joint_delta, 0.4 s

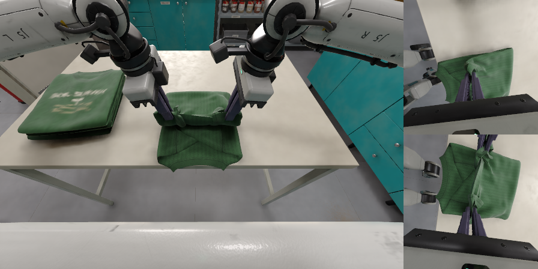R joints 96 35 -84 112 -89 87 -15, 437 -82 907, 15 14 -98, 99 3 16, 7. L joints 97 38 -85 112 -87 86 -14, 439 98 907, 15 -14 -98, 99 3 15, 7. Torso joints 266. Base. Head 0 55. Camera 142 0 1224, 57 0 -82, 0 -100 0

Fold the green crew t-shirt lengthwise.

R485521462575442459553499 L475520476576433467554499 B500500500
